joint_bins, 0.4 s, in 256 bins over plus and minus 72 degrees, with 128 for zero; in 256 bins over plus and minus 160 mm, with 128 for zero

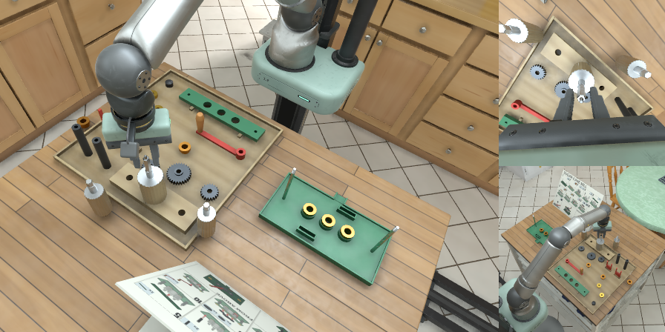R joints 8 43 12 70 -9 69 -41, 670 -13 162, 0 -1 -100, 71 -70 0, 26. Torso joints 536. Base. Camera 924 331 718, -54 -25 -81, -54 84 10

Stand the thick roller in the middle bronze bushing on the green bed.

128 131 127 132 127 121 129 60 128 128 128 128
